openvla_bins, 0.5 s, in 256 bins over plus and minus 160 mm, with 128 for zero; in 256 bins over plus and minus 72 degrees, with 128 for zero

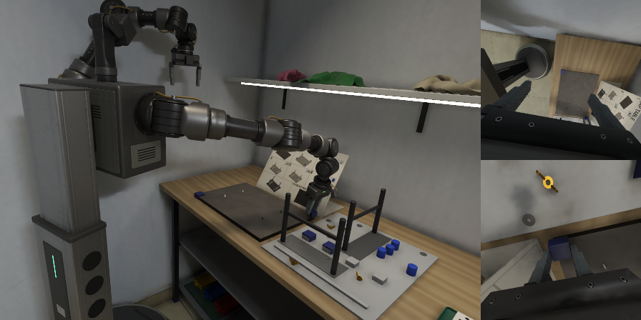R 304 212 1204, -19 88 43, -77 13 -62, 37. L -244 -342 1252, -6 96 29, 83 -11 55, 110. Base. Camera 573, 6 -96 -29

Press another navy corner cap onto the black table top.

124 136 131 128 129 128 64 128 128 128 128 128 128 255 128 128 128
